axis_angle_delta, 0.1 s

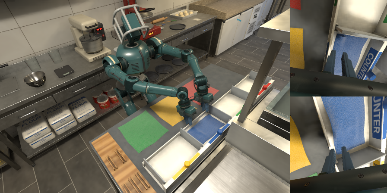R 672 -80 80, 32 0 -95, 95 1 32, 16. L 673 87 78, 32 -1 -95, 95 0 32, 16. Base. Camera 1043 -642 876, -62 43 -65, 63 77 -9

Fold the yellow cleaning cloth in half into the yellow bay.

right position: -1.9 0.0 2.7; rotation: -0.08 1.00 0.00 1.8
left position: -1.8 0.0 2.6; rotation: 0.19 0.98 0.00 1.6
base: 0.0 0.0 0.0
